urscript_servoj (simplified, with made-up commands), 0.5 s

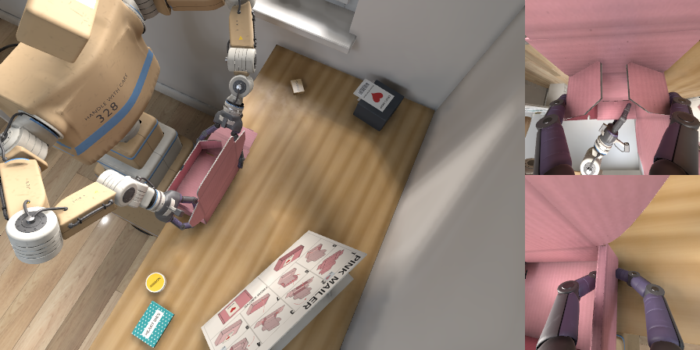R joints 119 35 -126 129 -46 -31 -91, 455 -193 28, 59 20 -78, -1 -97 -25, 4, tips 0 -10 144, 0 10 144. L joints 102 30 -112 101 -23 19 -12, 409 13 40, -2 -75 -66, 100 -3 0, 126, tips 0 86 139, 0 -72 147. Torso joints 414. Base. Camera 755 -367 1152, -15 32 -93, 89 45 1
right: servoj([2.0813, 0.6153, -2.2018, 2.2448, -0.8108, -0.5428, -1.5806])
right: rq_move(247)
right: set_thumb([0.000, -0.010, 0.144])
right: set_index([0.000, 0.010, 0.144])
left: servoj([1.7736, 0.5206, -1.9602, 1.7605, -0.4093, 0.3245, -0.2009])
left: rq_move(0)
left: set_thumb([0.000, 0.086, 0.139])
left: set_index([0.000, -0.072, 0.147])
set_torso([0.414])
set_base([0.000, 0.000, 0.0000])

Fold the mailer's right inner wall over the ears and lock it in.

right: servoj([2.0818, 0.6141, -2.2005, 2.2457, -0.8098, -0.5419, -1.5775])
right: rq_move(255)
right: set_thumb([0.000, 0.006, 0.136])
right: set_index([0.000, -0.017, 0.129])
left: servoj([1.8102, 0.5486, -1.9639, 1.7737, -0.4453, 0.3466, -0.1956])
left: set_thumb([0.000, 0.089, 0.136])
left: set_index([0.000, -0.075, 0.146])
set_base([0.000, 0.000, -0.0001])
